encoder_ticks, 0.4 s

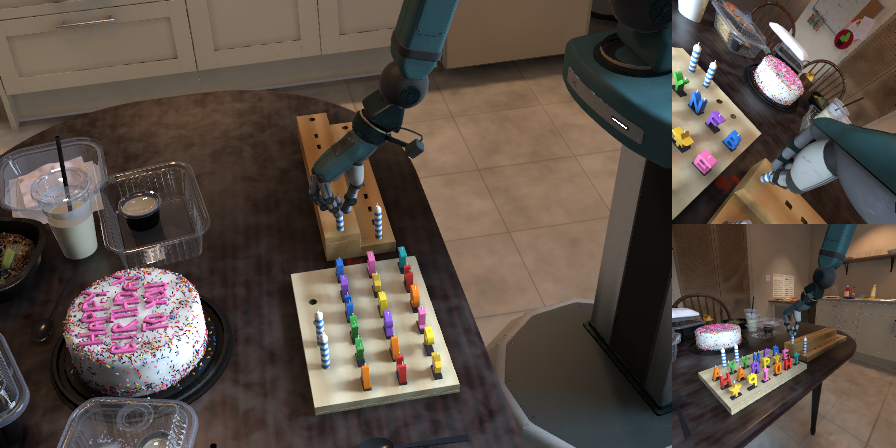R joints 8 39 123 -20 -2, 559 -53 102, 0 -2 -100, 99 -10 1, 3, tips 15 37 125, 21 52 126, 4 58 126. Torso joints 664. Base. Camera 909 1052 1016, -23 -74 -63, -94 34 -6
2135,2495,3449,1823,2022,3,15,37,125,21,52,126,4,58,126,664,0,0,2048

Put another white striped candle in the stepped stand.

2135,2501,3447,1818,2023,0,15,38,125,21,51,125,4,57,125,664,0,0,2048
